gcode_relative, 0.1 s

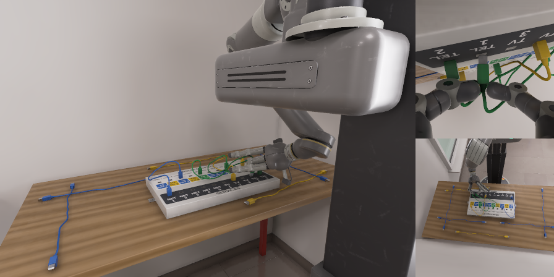R 437 -204 80, 86 13 -50, 1 96 28, 7, tips 0 -18 159, 30 126 156, 0 12 161, -30 115 165. Base. Camera -217 405 404, 83 -50 -23, -52 -85 -1

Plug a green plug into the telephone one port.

G91 G1 X0.3 Y-0.9 Z-0.8 A0.0 B0.0 C0.0 S0.0
